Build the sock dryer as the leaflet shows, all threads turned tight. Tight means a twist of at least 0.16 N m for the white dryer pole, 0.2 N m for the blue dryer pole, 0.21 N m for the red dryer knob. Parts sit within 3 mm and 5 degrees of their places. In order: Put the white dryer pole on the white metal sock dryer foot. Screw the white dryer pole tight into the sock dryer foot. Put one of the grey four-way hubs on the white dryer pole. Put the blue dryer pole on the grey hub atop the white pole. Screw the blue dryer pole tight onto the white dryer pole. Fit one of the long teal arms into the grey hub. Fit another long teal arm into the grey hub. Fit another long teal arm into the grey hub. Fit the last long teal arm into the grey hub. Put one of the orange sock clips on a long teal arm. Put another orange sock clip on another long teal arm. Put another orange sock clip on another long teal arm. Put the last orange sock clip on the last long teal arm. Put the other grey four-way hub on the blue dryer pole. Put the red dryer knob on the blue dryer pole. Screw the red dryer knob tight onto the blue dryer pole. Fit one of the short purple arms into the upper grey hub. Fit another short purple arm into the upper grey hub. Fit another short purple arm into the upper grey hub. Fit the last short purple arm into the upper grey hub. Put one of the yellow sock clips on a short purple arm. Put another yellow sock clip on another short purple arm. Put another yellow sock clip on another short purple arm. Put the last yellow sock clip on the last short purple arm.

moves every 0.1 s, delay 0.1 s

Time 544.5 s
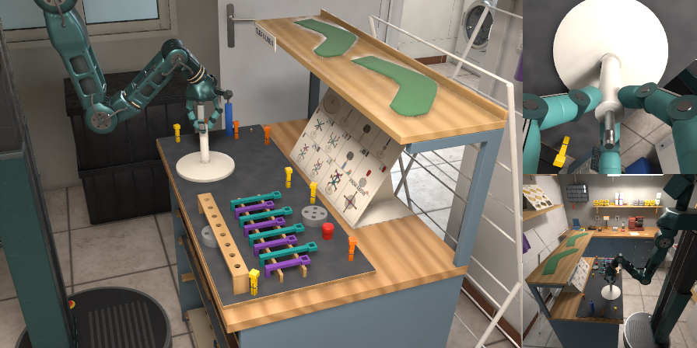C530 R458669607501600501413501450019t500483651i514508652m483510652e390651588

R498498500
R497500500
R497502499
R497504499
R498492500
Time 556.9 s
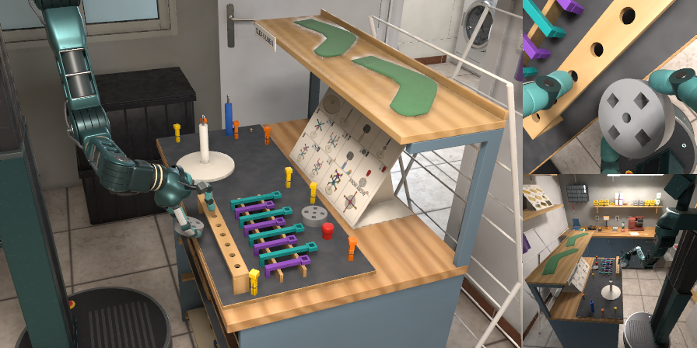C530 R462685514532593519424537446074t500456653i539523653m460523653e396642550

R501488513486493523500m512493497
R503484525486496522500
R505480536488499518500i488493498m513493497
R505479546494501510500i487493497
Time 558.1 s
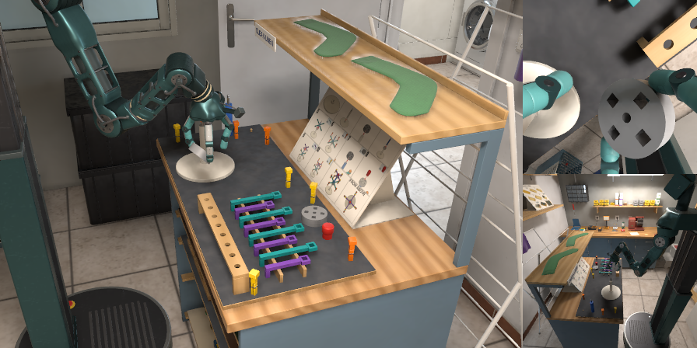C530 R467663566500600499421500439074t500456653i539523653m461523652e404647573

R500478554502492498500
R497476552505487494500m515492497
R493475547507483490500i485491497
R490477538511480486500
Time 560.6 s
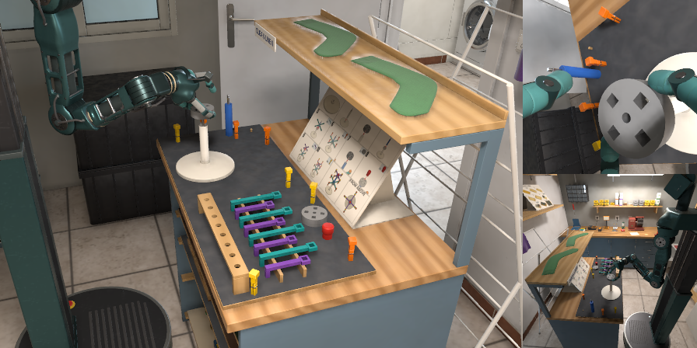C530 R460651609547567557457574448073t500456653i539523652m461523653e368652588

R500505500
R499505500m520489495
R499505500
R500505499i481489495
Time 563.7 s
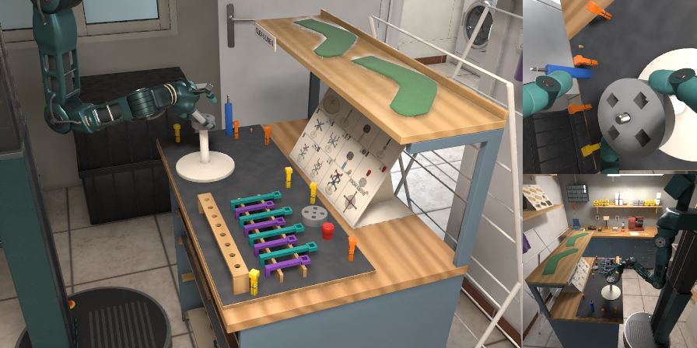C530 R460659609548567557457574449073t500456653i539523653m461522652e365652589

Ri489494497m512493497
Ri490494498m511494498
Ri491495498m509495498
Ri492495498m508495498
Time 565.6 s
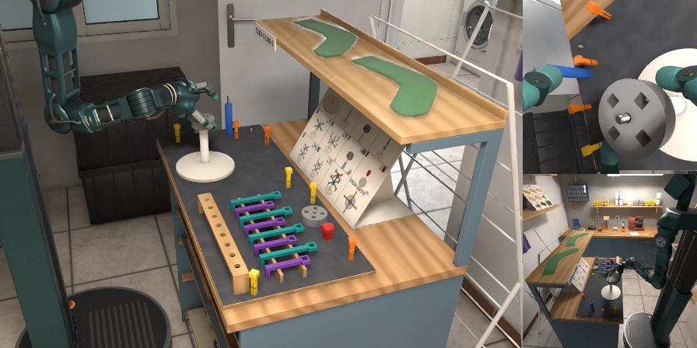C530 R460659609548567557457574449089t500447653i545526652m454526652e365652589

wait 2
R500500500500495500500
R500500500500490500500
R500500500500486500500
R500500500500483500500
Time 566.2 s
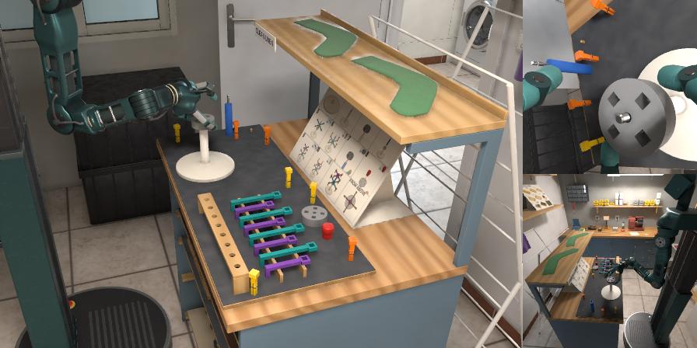C530 R459659609542567561462574445090t500447653i546527653m454527653e371653587

R500500500500481500500
R500500500500482500500
R499500500500484500500
R499500500500487501500
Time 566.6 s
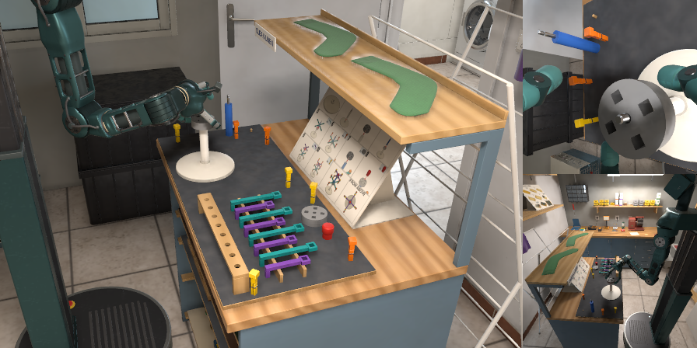C530 R459659610525567570478574437090t500447653i546527653m454527653e383652582

R500499500500493501500
hold
hold
Rt500503500i498499500m502499500
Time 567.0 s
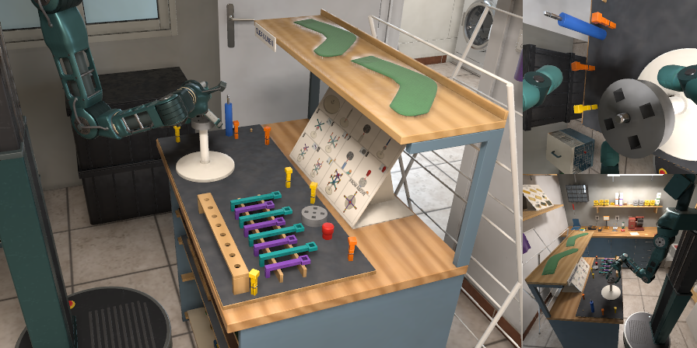C530 R459659610518567572483574435090t500447653i546527653m454527653e386652581

Rt500505500i496498500m504498500
hold
Rt500505500i496498500m504498500
Rt500505500i496498500m504498500
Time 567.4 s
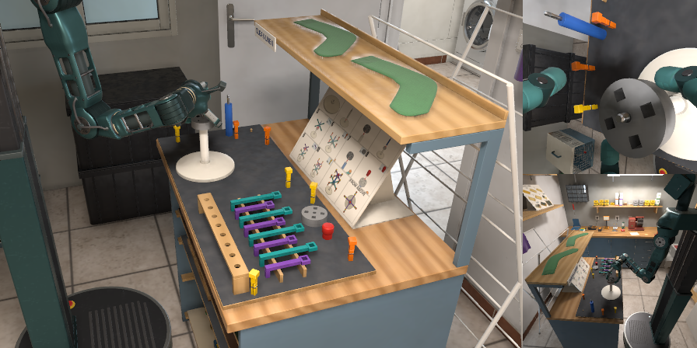C530 R458659610518567572483574435083t500451653i544525653m456525653e386652581

Ri496497500m504497500
Ri497498499
Rt500505499i493496499m507496499
Rt500508498i488493497m512493497
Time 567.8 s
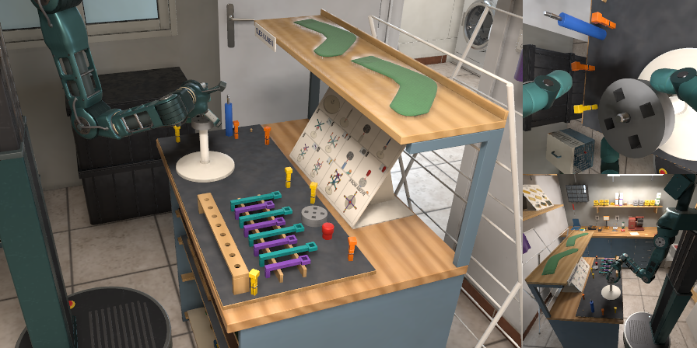C530 R459659610519567572483574435076t500456653i541523653m459524653e386652581

R500500500500504500500
R500500500500509500500t500496501i498499500m502499500
R500500500500514500500
R500500501500516499500
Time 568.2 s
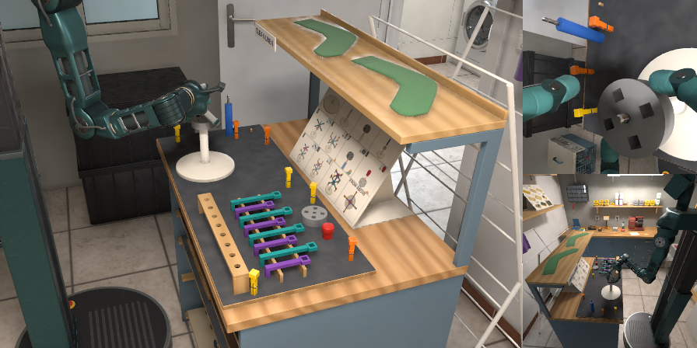C530 R459659610525567570477574437072t500459652i540523652m460523652e381652583

R500500500500518500500i497498500m504498500
R500500500500518500500i496498500
R500500500500516500500
R500500500500513499500t500496500i499499500m501499500
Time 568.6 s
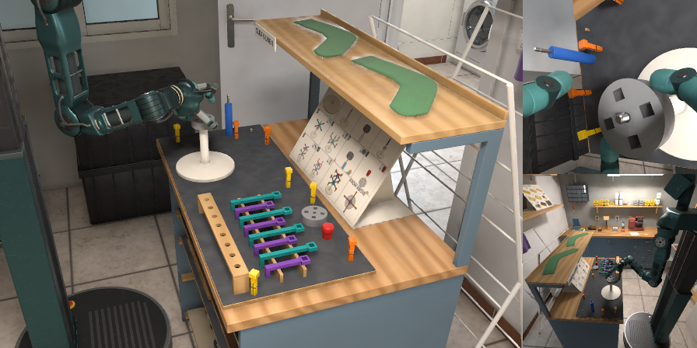C530 R459659609541567561462574445075t500456653i540523653m460523653e369652588

R500500499500508499500t500491500i504503500m496503500
R500500499500503500500i506503500m494503500
Ri506503500m494504500
hold
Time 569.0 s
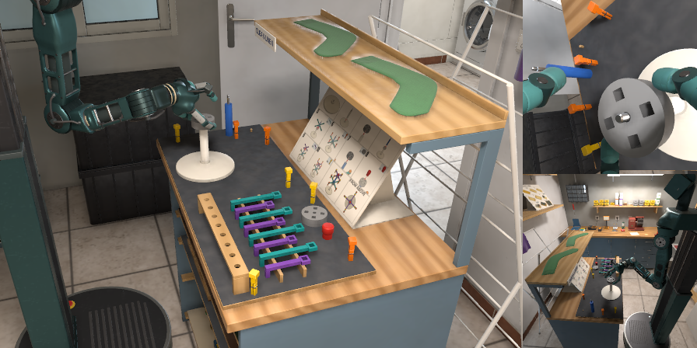C530 R459659609548567557457574449084t500448653i543525653m457525653e365652589

Rm499501500
hold
hold
R492500491
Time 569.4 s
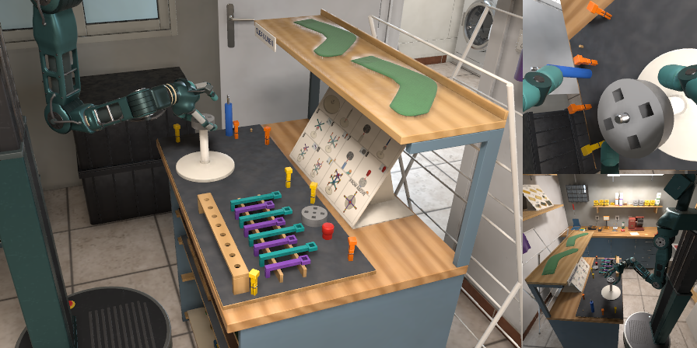C530 R460659609547567557457574449091t500447653i547527653m453527653e365652589

R483500480i499500500
R479499475498498501500
R481498477494496502500t500501500i498499500m501499500
R489496486486492506500t500503499i496498499m504498499
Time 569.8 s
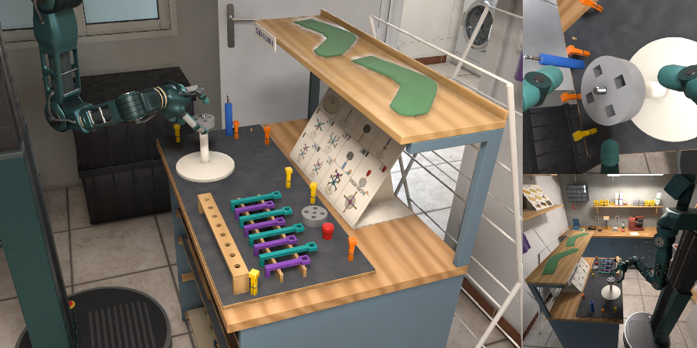C530 R452659600545569556458572445090t500447653i546527653m454527653e365652592

R498494496479488510500t500502500i499499500m502499500
R504492503476487512500t500503500i497498500m503498500
R506491507476489512500i498499500
R509489514476494513500t500503500i496497500m504498500
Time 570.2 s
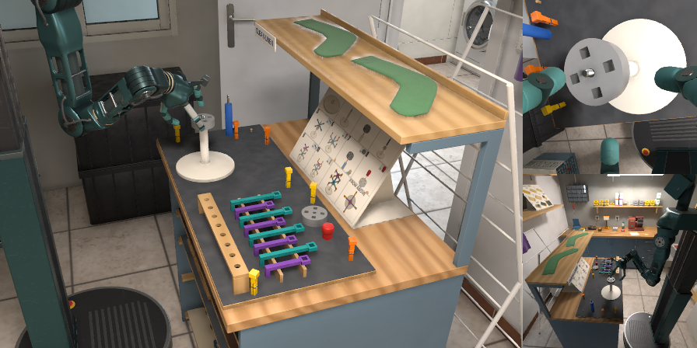C530 R451657599528588539460547421084t500450653i544525653m456525653e376653585

R512488522477499514500i498499500m502499500
R518489534481503513500i498499500m502499500
R522493545486504510500t500505499i494496499m506496499
R522498552490497507500t500505500i496497500m504498500
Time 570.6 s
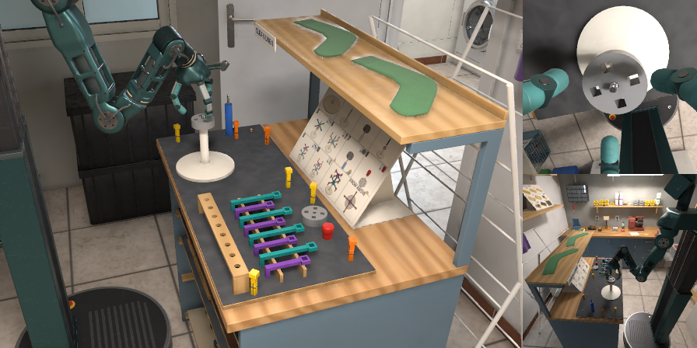C530 R458653612508599508454510412076t500453652i540523652m460523652e403648588

R520502554493488506500t500505500i496498500m504498500
R517504553496479504500t500504500i496498500m504498500
R514506551498473502500t500505500i496498500m504498500
R512507549500470501500t500505500i496498500m504498500
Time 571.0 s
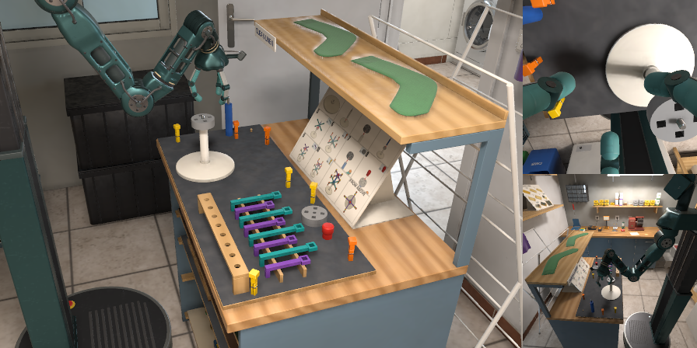C530 R465654634500600500479500402064t500460652i535520652m465520652e416641600

R511507546500469500500t500504500i496498500m504498500
R510507544501470500500t500504500i496498500m504498500
R509507542502472500500t500504500i496498500m504498500
R509507539502475500500i496498499m504498499
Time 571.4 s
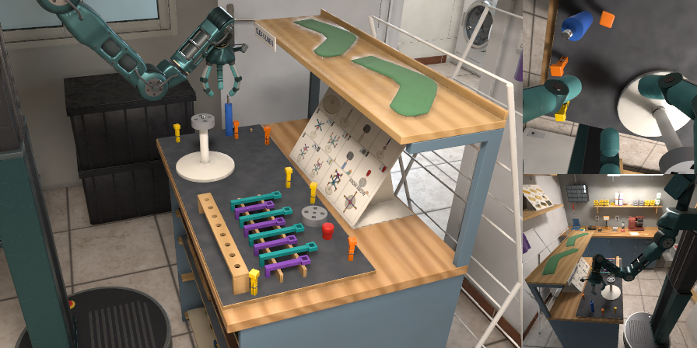C530 R469657653499600499522499402053t500465652i530517652m469518652e423633610

R508509534501478499500t500501500i499499500m501499500
R507512525501485499500t500502500i497498500m503498500
R505514515501491499500t500505498i493496498m507496498
R503510506t500500501i501500500m500500501
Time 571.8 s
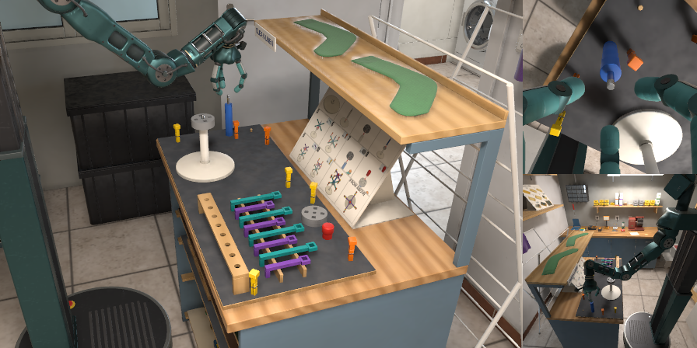C530 R472661664500600500543500410048t500467652i528516652m472516652e427628616

Rt500498501m498501501
hold
Rt500499500i502501501
R500501500t500503500i499499501m503498500
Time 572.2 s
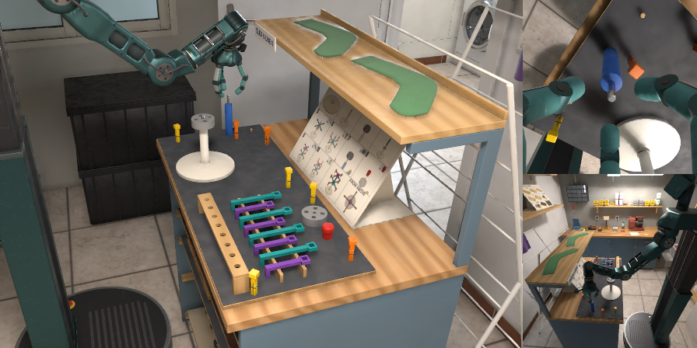C530 R472663665501600500545500411049t500467653i529516652m472516653e427628617

R501510499t500506500i496498501m505497500
R501519499
R501524499t500502499i497498499m503499499
R501525499t500506498i492496497m507496497
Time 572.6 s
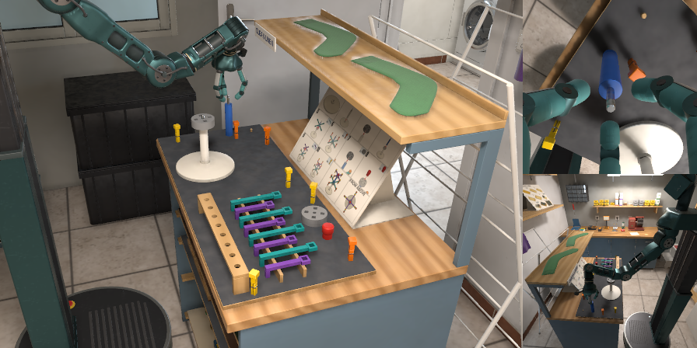C530 R473670665500600500545500411040t500472652i525515653m476514652e426629616

R500526499t500501500i498499500m500500501
R500525500m499501501
R500519500
R500512500
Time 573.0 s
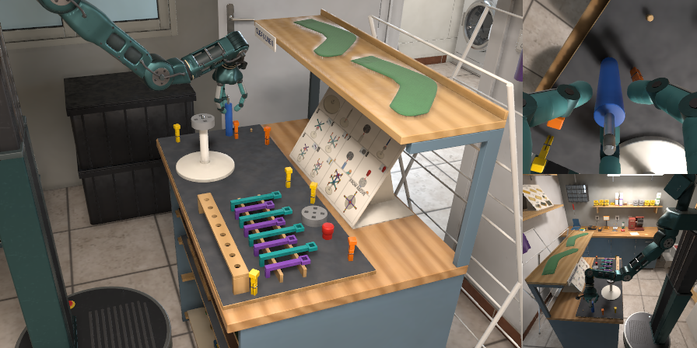C530 R473679665500600500545500411036t500474652i523513653m477513653e425630615

R500506500
R500503500
R500502500
hold
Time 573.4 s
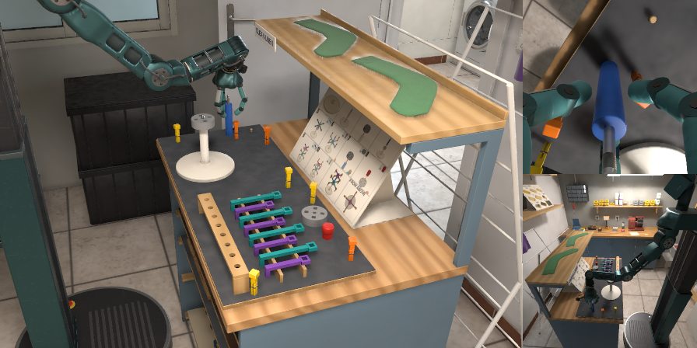C530 R473682665501600500545500411037t500473652i523513653m477513653e424631615

hold
Rt500503500i497498500m503498500
Rt500505500i495497500m505497500
Rt500505500
Rt500505500i495497500m505497500
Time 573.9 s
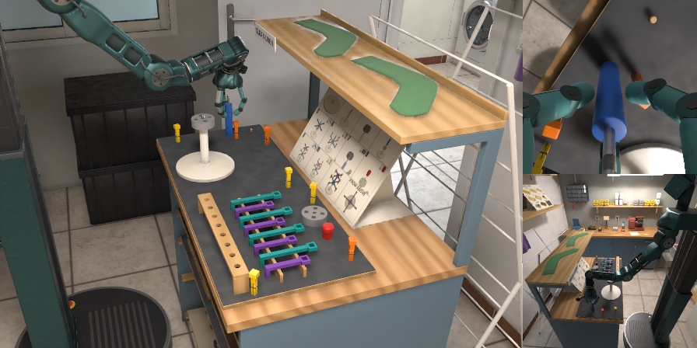C530 R473682665501600500545500411030t500477652i520512653m480512653e424631615

Rt500505500i495497500m505497500
Rt500505500i495497500m505497500
Rt500501500i498499499m501499499
Rt500504498i494497497m506497497
Rt500508496i489494494m510494494
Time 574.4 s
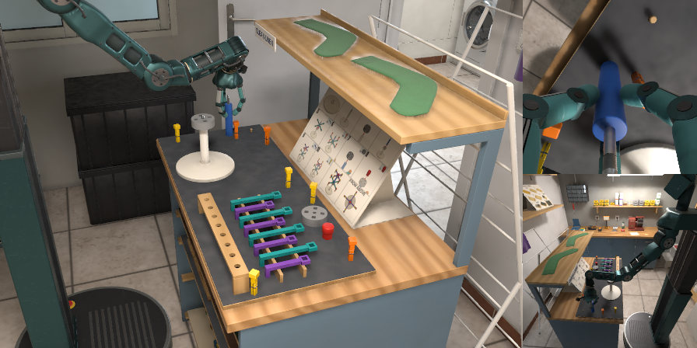C530 R473682665501600500545500411022t500481653i516509653m483510653e424631615

Rt500510495i487492493m513492493
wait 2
R499486500
R498474498500500501500
R491470487500501502500
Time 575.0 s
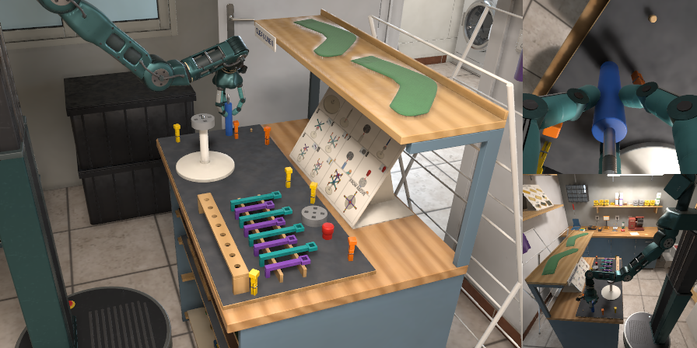C530 R473680665500600500545500411020t500482652i515509652m484509652e424631615

R485474473500503503500
R493480459500508501500
R506485450499513499500
R515488445499517499500
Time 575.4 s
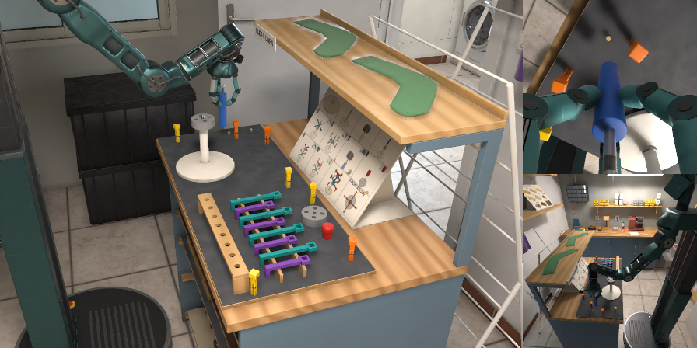C530 R470668652499600501538501407020t500482652i515509652m484509652e422636607

R519490445499519500500
R520491446499520500500
R520491446500521500500
R518490446500521500500
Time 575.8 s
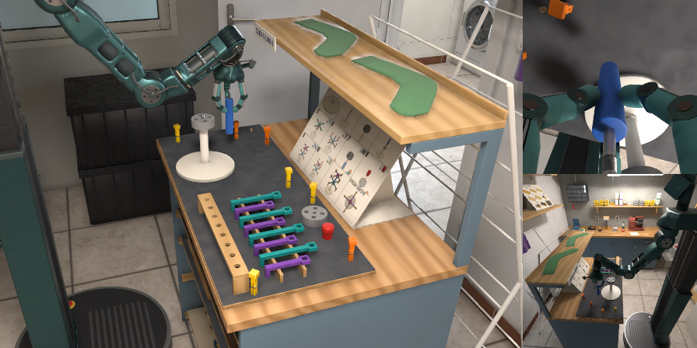C530 R478664629500600500510500401020t500482652i515509652m484509652e423637596

R516490445499521500500
R515489445499521500500
R514489445499520500500
R512488445499519500500
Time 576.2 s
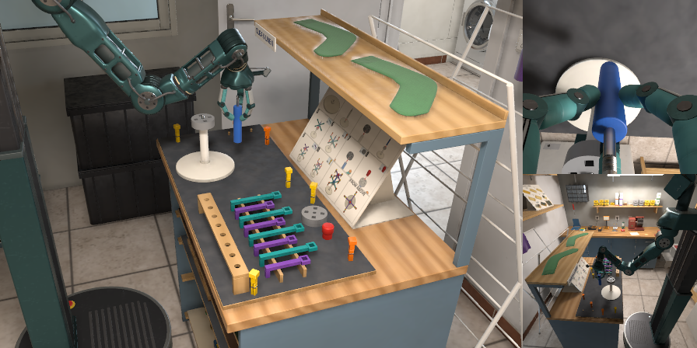C530 R485660605499600501479500402020t500482652i515509652m484509652e426636585

R510487445499519500500
R508487445500519500500
R507486444500519500500
R505486444499518500500
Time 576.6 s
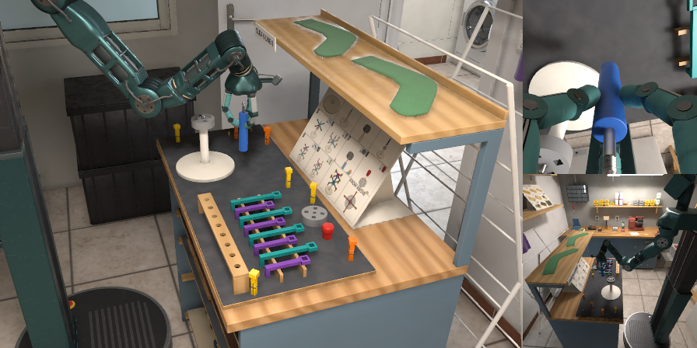C530 R489655585499600501456500410020t500482652i515509652m484509652e427634577

R504485444499517500500
R502484445499516500500
R501483445500514499500
R499481447500511496500
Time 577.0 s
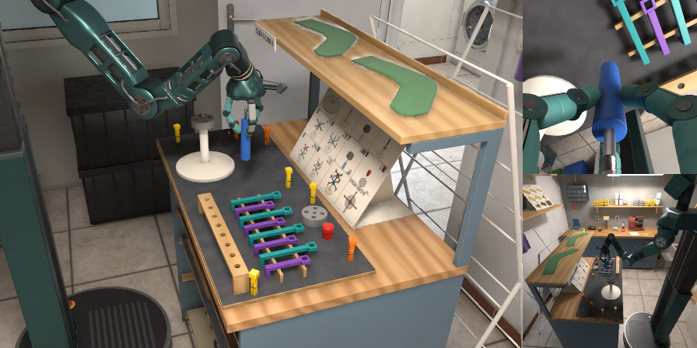C530 R491649561499600500435500424020t500482652i515509652m484509652e430630566

R497479449501507493500
R494478455501501490500
R492479462500496488500
R493481472498493487500
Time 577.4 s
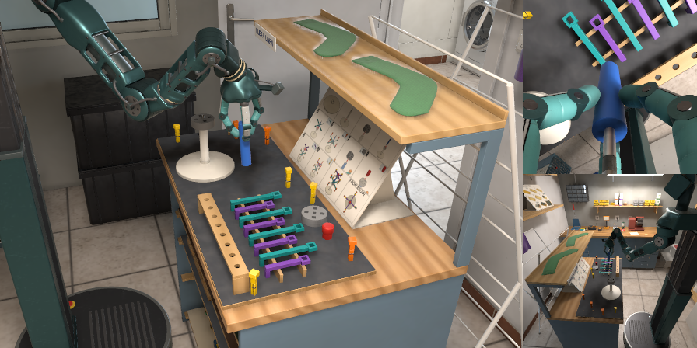C530 R490640540508600502427508432020t500482652i515509652m484509652e428626553

R494485480498493489500
R496491489499495493500
hold
hold
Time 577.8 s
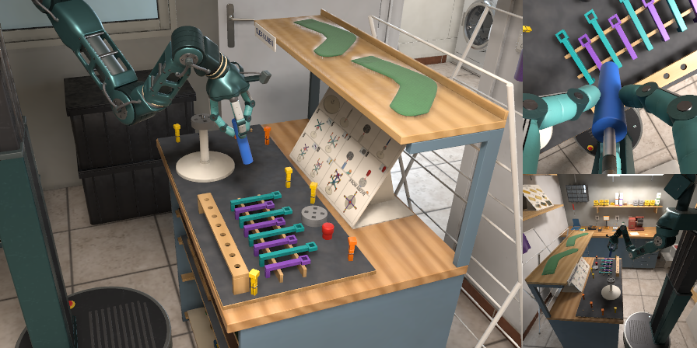C530 R488634530524597502436518425020t500482652i515509652m484509652e424625546

hold
hold
hold
B500500503
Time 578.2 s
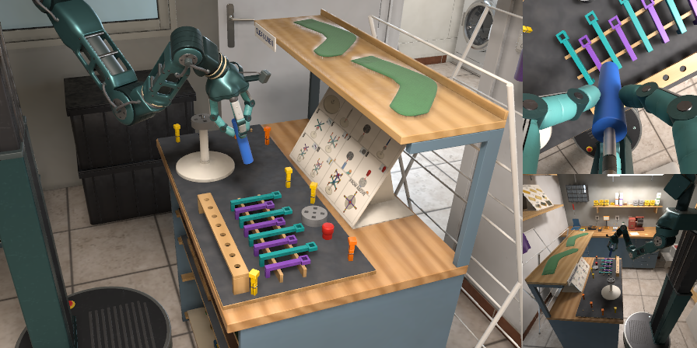C530 R488634530524597502436517425020t500482652i515509652m484509652e424625546

B500500509
B500500517
B500500524
R500500502 B500500531
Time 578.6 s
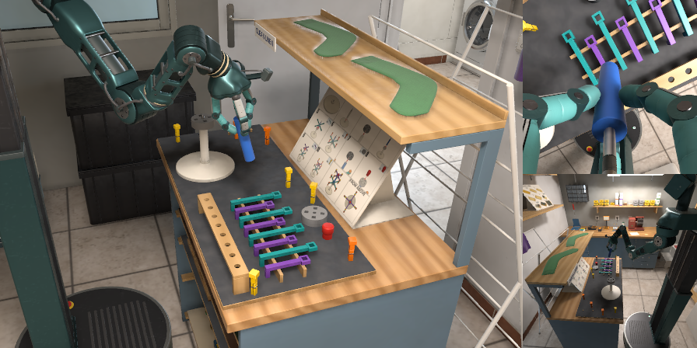C530 R490634536524597503439517423020t500482652i515509652m484509652e426625549

B500500537
B500500543
B500500548
B500500554
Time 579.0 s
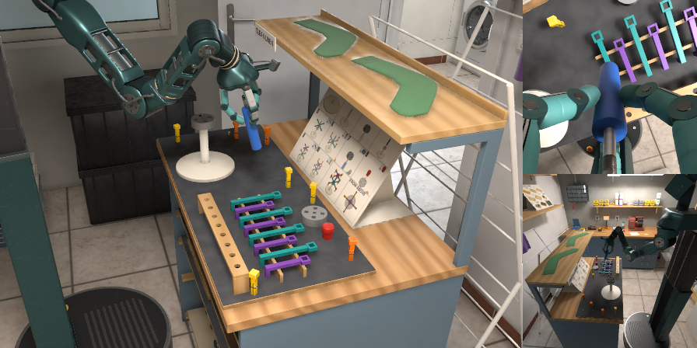C530 R494634550523597505448517417020t500482652i515509652m484509652e428625555

Rm511492494 B500500560
R500499501 B500500565
B500500569
B500500573
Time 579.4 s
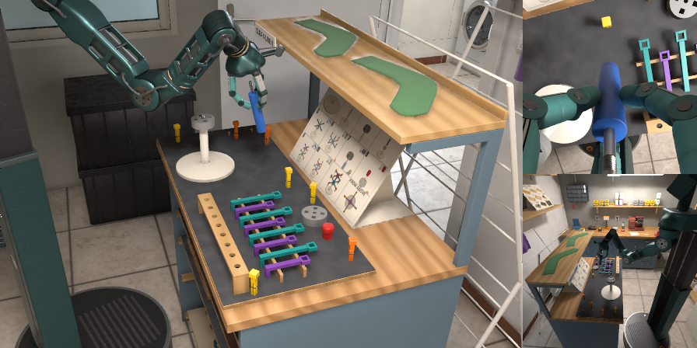C530 R497634579522597510466517408020t500482652i515509652m484509652e432625572

R500500501 B500500576
B500500580
B500500582
Rm511492494 B500500584
